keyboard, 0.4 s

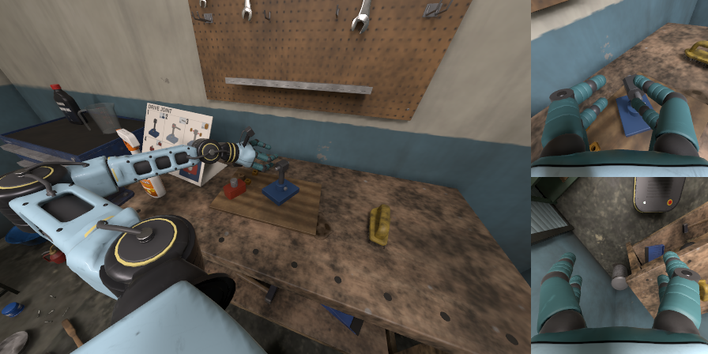R 423 199 -218, 0 100 0, -63 0 78, 112, tips 19 -66 131, 19 66 131, -19 66 131, -19 -66 131. L 12 324 535, 79 37 49, 45 18 -87, 35, tips 19 25 131, 19 -25 131, -19 -26 131, -19 26 131. Base. Head 51 38. Camera 515, 0 62 79, 100 0 0

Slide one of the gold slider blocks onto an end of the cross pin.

R> w1 L> a26 f12 w80 k6 e11 j24
